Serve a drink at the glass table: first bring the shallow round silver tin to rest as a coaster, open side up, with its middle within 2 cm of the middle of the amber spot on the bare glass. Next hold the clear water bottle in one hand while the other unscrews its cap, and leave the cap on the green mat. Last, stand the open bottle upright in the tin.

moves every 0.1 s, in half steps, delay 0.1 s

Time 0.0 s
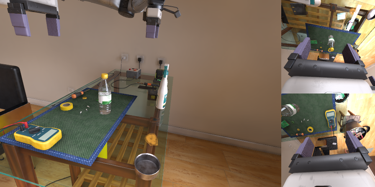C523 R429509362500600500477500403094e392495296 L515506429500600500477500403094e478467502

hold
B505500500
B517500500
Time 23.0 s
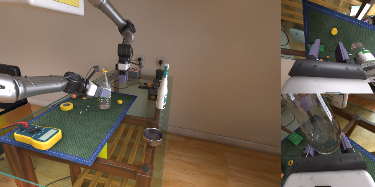C523 R462576424572541556561500421059e397535326 L480573463500600500487500401046e475498539

hold
hold
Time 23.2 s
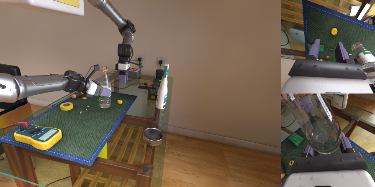C523 R462575424572541556561500421059e398535326 L480573463500600500487500401046e475498539

hold
R512498491
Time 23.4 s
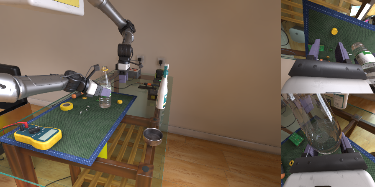C523 R462575424572541556561500421059e398535326 L480573463500600500487500401046e475498539

R525498479
R541498466
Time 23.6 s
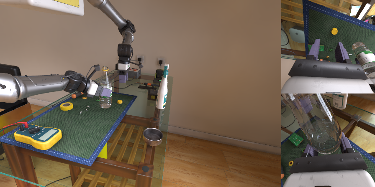C523 R464575423572541556561500421059e399535325 L480573463500600500487500401046e475498539

R549498458
R559498451
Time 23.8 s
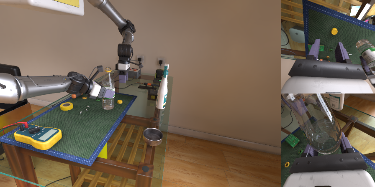C523 R469575419572541556561500421059e401534323 L480573463500600500487500401046e475498539

R566498445e541478468
R570498444e543476468
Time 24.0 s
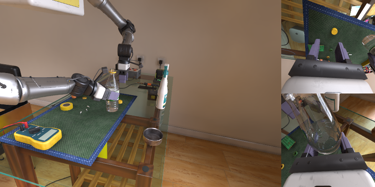C523 R476575414572541556561500421059e404532320 L480573463500600500487500401046e475498539

R570498444e540476473
R569500442e537478476
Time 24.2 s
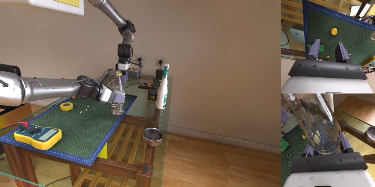C523 R483575408572541556561500421059e409529317 L480573463500600500487500401046e475498539

R569498442e535478478
R569498442e536478480
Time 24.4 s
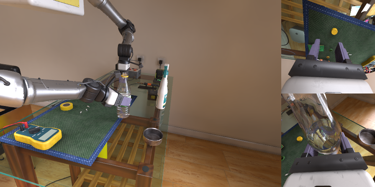C523 R491575402572541556561500421059e413527314 L480573463500600500487500401046e475497539

R570498444e535478482
R570498444e534480487
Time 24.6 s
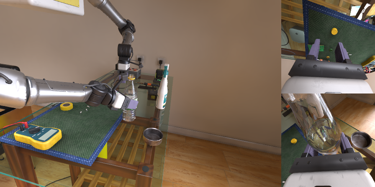C523 R499575395572541556561500421059e417524312 L480573463500600500487500401046e475497539

R569498442e534482489
R567498442500502500500
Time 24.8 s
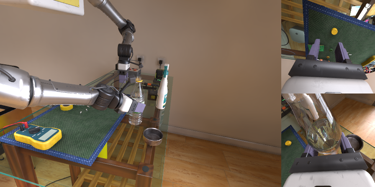C523 R506575390572541556561500421059e421522310 L480573463500600500487500401046e475497539

R566498445
R558498453
